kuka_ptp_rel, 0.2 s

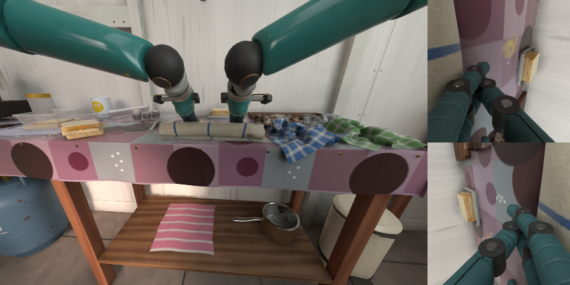R joints 119 39 -100 96 31 -70 -74, 680 -17 858, 85 0 -52, -52 -1 -85, 0, tips 0 24 142, 12 19 156, -12 20 157. L joints 103 58 -84 107 -158 68 94, 679 129 857, 85 -1 -52, 52 -1 85, 0, tips 0 -23 142, 12 -19 157, -12 -17 156. Torso joints 375. Base. Head 6 20. Camera 187 9 938, 93 9 -35, 10 -100 0

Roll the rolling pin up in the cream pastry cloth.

R: PTP_REL {A1 -0.21, A2 -0.14, A3 -0.07, A4 -0.24, A5 -0.15, A6 0.14, A7 0.05}
R: SET_index({index_x 0.0, index_y -1.2, index_z -0.1})
R: SET_middle({middle_x 0.0, middle_y -1.5, middle_z -1.0})
L: PTP_REL {A1 -0.16, A2 -0.11, A3 -0.04, A4 -0.20, A5 -0.13, A6 -0.14, A7 0.04}
L: SET_index({index_x 0.0, index_y 5.8, index_z -1.1})
L: SET_middle({middle_x 0.0, middle_y 5.5, middle_z -1.3})
